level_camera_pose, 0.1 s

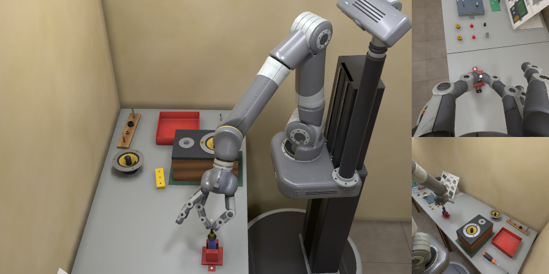R -5 1158 913, -20 82 -53, -96 -6 26, 0, tips 0 -14 175, 30 96 176, 0 9 178, -30 96 176. Base. Camera 1331, -1 66 75, 100 2 0
R499790478480582447404494526000t500500500i500500500m500500500r500500500 B500500500

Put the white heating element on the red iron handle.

Rt500507497m500490496
